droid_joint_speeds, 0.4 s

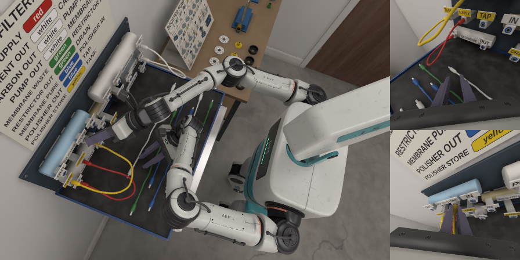R joints 100 -5 -86 56 65 -49 -91, 682 181 223, 70 47 -54, 2 -76 -65, 12. L joints 108 12 -115 100 71 -97 -48, 529 145 54, 50 51 -70, 72 -69 1, 29. Torso joints 392. Base. Camera 343 349 1030, 5 -38 -92, -93 -36 10

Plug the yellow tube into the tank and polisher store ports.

[0.02, 0.00, 0.05, 0.04, 0.05, -0.06, -0.03, 1.00, 0.01, 0.00, 0.01, 0.02, 0.00, -0.01, 0.02, 0.77, 0.000, 0.001, 0.000, -0.001]
